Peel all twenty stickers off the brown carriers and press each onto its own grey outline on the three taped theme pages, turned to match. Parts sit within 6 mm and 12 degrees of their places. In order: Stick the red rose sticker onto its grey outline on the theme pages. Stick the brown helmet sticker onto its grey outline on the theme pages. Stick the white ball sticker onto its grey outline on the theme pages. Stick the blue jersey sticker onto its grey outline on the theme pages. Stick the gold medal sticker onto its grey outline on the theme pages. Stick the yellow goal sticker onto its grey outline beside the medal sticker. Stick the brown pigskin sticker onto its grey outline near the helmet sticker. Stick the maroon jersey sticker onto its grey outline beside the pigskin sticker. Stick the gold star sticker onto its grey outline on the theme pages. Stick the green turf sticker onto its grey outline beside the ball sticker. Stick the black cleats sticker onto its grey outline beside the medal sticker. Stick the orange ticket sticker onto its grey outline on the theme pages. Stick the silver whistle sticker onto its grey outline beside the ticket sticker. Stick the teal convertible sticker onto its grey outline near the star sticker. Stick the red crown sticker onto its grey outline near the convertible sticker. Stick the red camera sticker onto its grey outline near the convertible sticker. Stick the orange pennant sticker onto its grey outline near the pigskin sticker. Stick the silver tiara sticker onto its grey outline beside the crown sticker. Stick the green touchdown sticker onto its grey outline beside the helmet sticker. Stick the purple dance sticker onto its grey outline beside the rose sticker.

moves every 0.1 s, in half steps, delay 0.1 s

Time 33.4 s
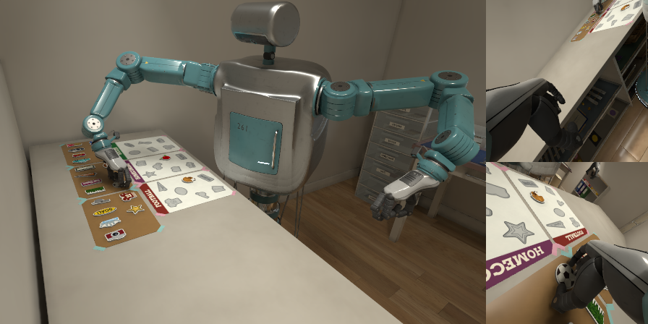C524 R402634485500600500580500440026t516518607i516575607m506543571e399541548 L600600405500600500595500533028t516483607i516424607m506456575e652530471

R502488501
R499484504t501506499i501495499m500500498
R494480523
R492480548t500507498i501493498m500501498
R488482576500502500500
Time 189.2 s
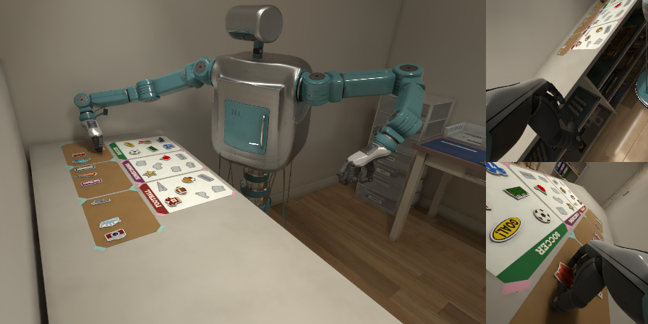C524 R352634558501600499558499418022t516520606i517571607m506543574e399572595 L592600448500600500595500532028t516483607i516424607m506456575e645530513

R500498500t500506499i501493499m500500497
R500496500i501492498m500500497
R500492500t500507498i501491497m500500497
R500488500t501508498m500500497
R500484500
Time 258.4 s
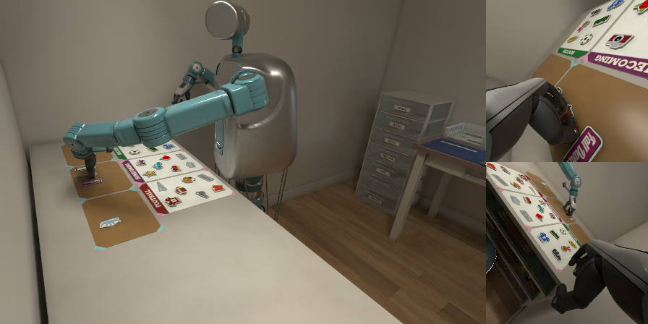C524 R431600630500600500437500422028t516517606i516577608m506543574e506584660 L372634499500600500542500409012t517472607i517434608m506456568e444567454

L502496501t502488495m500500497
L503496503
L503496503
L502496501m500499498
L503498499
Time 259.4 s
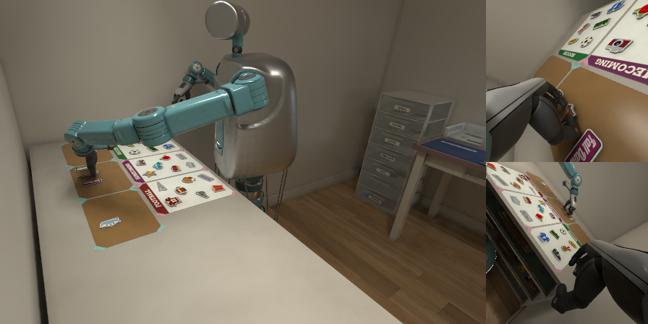C524 R431600630500600500437500422028t516517606i516577608m506543574e506584660 L373632499500600500542500409012t518472607i517434607m506455563e445566452

L500462500e496472486
L514456496500510500500
L539466490500524500500
L570478482501542498500
L597480472501560498500
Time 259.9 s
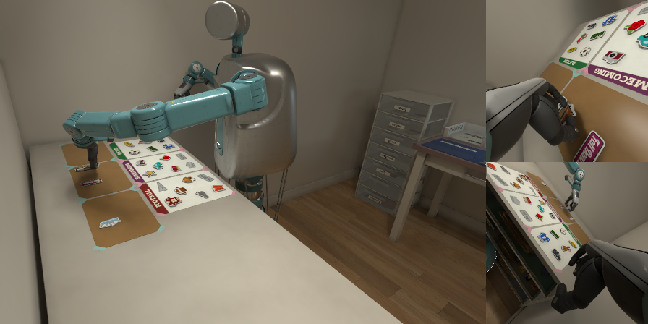C524 R431600630500600500437500422028t516517606i516577608m506543574e506584660 L377623499500600499535500406012t518472607i517434607m506455563e446560447

L612482469500570500500
L619488469500572500500e536492447
L619494469501572498500e533492454
L619496469501574498500e533496461
L619502469499574497500e531500466
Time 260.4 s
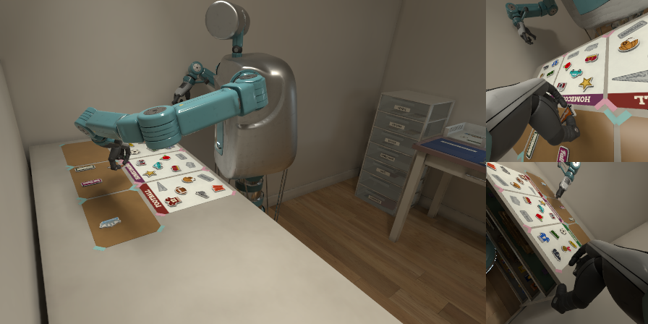C524 R431600630500600500437499422028t516517606i516577608m506543574e506584660 L405619491499600500475499403012t518472607i517434607m506455563e455559432

L619508469499572497500e530500470
L609512472499566496500e528502474
L591512477501556496500e522502480
L567514483501542498500
L544512490501528498500
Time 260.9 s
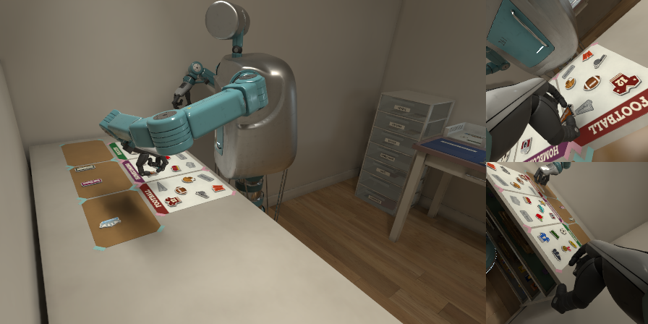C524 R431600630500600500437500422028t516517606i516577608m506543574e506584660 L435621483499600500423499436012t518472607i517434607m506455563e464559423

L525508494499516497500
hold
hold
hold
hold
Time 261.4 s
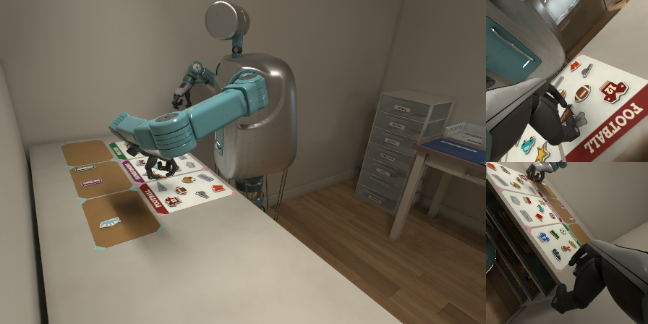C524 R431600630500600500437500422028t516517606i516577608m506543574e506584660 L441622482500600500415500447012t518472607i517434607m506455563e465560422

hold
L497514501
L497530501
L497536501500502500500
L497534501
L500532500
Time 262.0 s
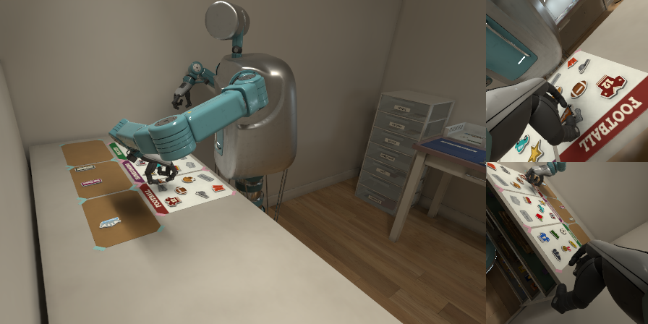C524 R431600630500600500437500422028t516517606i516577608m506543574e506584660 L440628482500600500415500448012t518472607i517434607m506455563e464562423

L503528499
L501522498
L500516500
L501512498
hold
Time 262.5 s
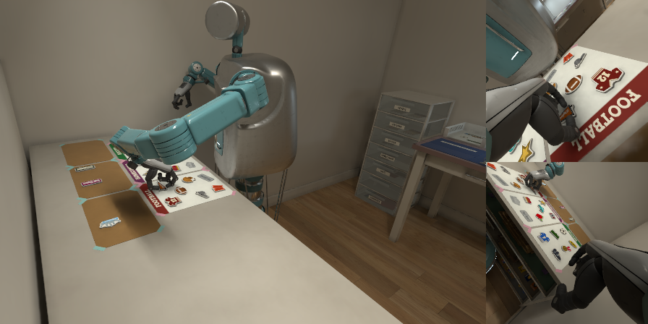C524 R431600630500600500437499422028t516517606i516577608m506543574e506584660 L440634482500600500415500448012t518472606i517434607m506455563e464565425

hold
L501506498t500491496i501508497
Lt500497499i501503499
L501504498t500501500i500499500
L501502498t500502500
L503494499t500503500i500498500
L502486501t500503500i500497500
L504484501t499503500m500501502
L507486505i499498501m500501506
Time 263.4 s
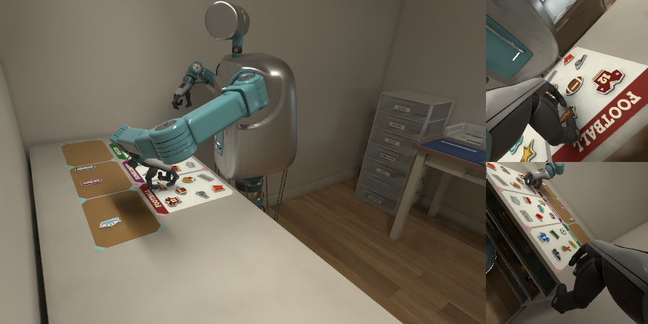C524 R431600630500600500437500422028t516517606i516577608m506543574e506584660 L441632482500600500415500448016t518475606i518431607m506455563e464565424

L521496514m500502507e504492495
L531506519m500501507
L524512515m500500505
L509514505m500499504
Lt500501501
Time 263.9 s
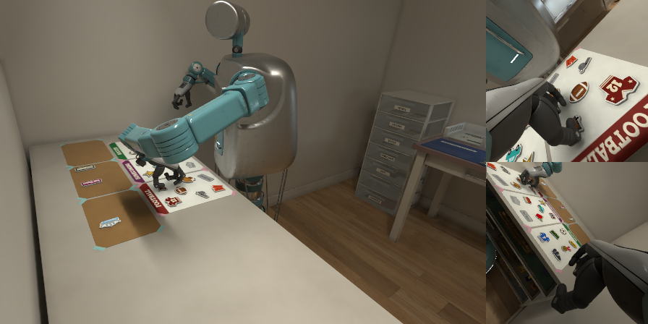C524 R431600630500600500437500422028t516517606i516577608m506543574e506584660 L446632485500600500415500448018t517476606i517430608m506457573e465564424

hold
L500496500
L497492503
L488492517
L481496531
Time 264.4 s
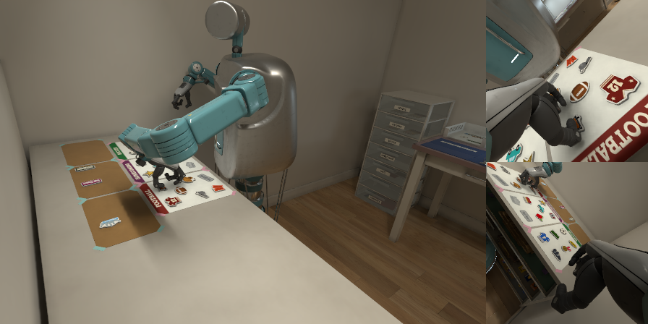C524 R431600630500600500437500422028t516517606i516577608m506543574e506584660 L445632485500600500415500448019t517477607i517430608m506456574e465564424

L485506524
L495512509
hold
hold
L502498501
L499492504
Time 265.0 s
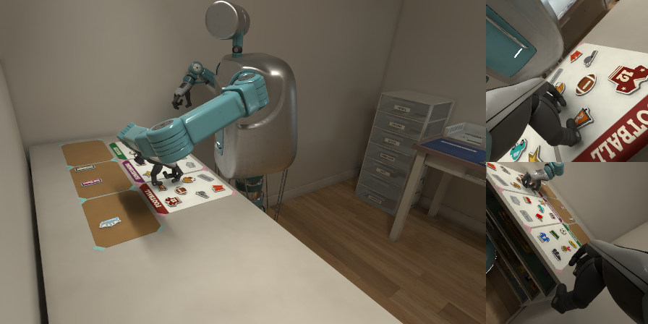C524 R431600630500600500437500422028t516517606i516577608m506543574e506584660 L443633489500600500415500448019t517477606i517430608m506456574e462566427

L490492518
L481496531
L485506524
L495512509
hold
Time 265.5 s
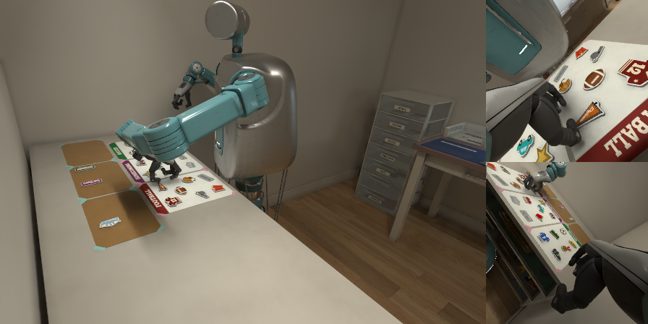C524 R431600630500600500437500422028t516517606i516577608m506543574e506584660 L440632494500600500415500448019t517477607i517430608m506456574e458566431

hold
hold
L501492498i500499500
L499480496502496501500
L491474476502480501500e519478471
L484476450500458500500
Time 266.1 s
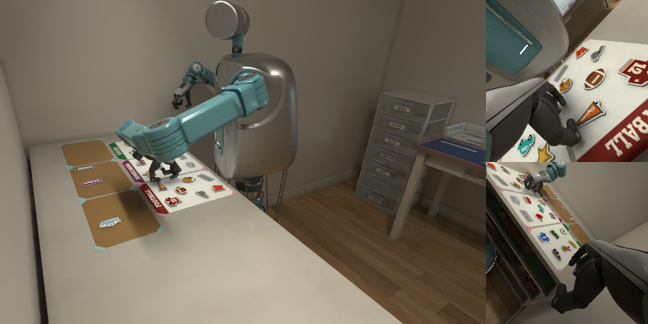C524 R431600630500600500437500422028t516517606i516577608m506543574e506584660 L440631494500600500415500447019t517477607i517429608m506456574e459566430

L473478421500434500500
L467480402500418500500
L465486393500412500500
L465490393500410500500e588474448
L464494392500410500500e582474459
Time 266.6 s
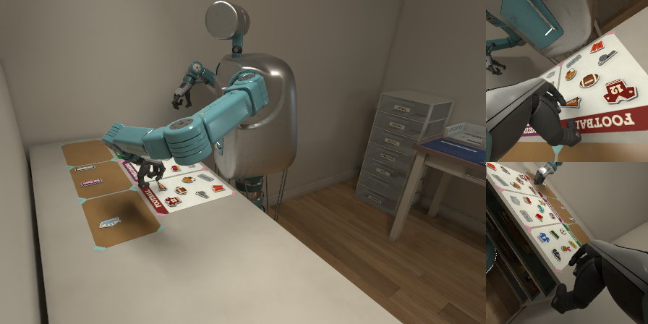C524 R431600630500600500437499422028t516517606i516577608m506543574e506584660 L433625473500600500462500408020t517477607i517429608m506456574e477560414

L463498394500410500500e574478469
L465504395500410500500e567482477
L466510397500412500500
L470512409499424502500
L476512428499440502500
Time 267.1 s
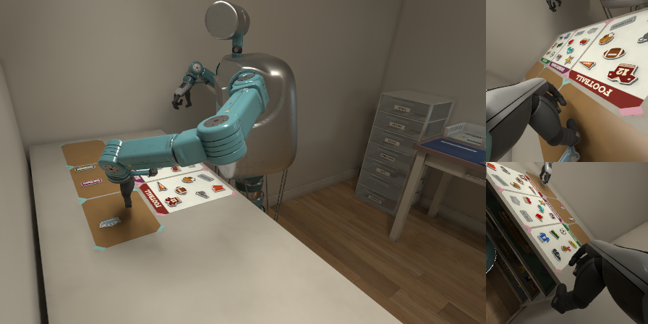C524 R431600630500600500437499422028t516517606i516577608m506543574e506584660 L423625444500600500544500410020t517477607i517429608m506456574e496555406

L483510452498458499500
L489508471498474499500
L494506487
L499504496
L500502500500500500500
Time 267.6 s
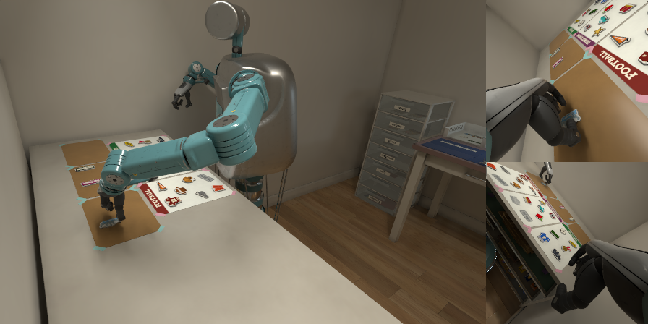C524 R431600630500600500437500422028t516517606i516577608m506543574e506584660 L419628432500600500572499431020t517477607i517429608m506456574e500554406

hold
hold
L502510501
L504520501
L502524501501500503500
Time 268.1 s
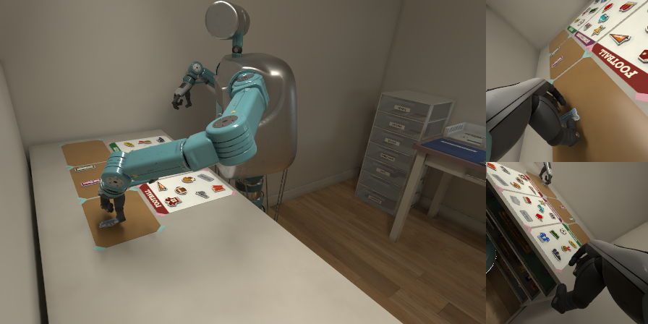C524 R431600630500600500437500422028t516517606i516577608m506543574e506584660 L419630432500600500573499431020t517477607i517429608m506456574e500555406

L500520500
L500516500500500500500
L500512500
hold
hold
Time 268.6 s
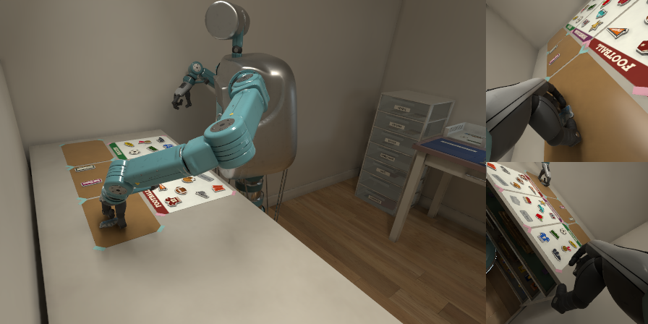C524 R431600630500600500437500422028t516517606i516577608m506543574e506584660 L419634432500600500573500431019t517477607i517429608m506456574e499556406

hold
Lt501495499i501505500
Li501510500
Lt501495500i501505500
Li500499500
Lt500499499i501503498
L500502500t500495497i501509496m500500497
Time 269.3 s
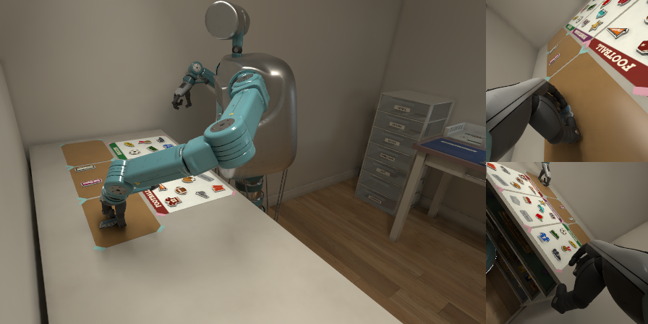C524 R431600630500600500437500422028t516517606i516577608m506543574e506584660 L419634432500600500573500431013t517473607i518433608m506456574e499556406

Lt500490495i502514493
Lt500488495i502514493m500500497
L500500500t501486495i503515493m500500497
L500496500m500500497
L500494500m500500497
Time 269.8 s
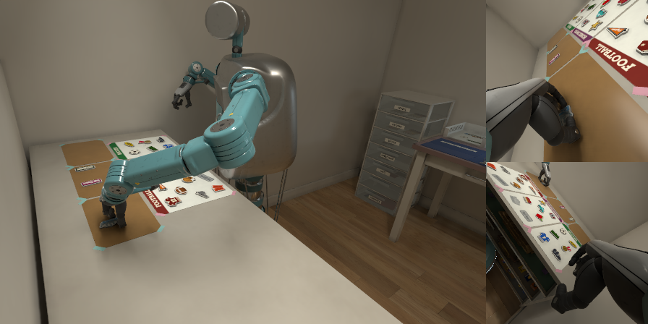C524 R431600630500600500437500422028t516517606i516577608m506543574e506584660 L419634432500600500573500431013t517473606i517434608m506456570e499556406

L502492501m500500497
L502490501
L500490500m500500497
L500490500
L500486500t501486493m500500497
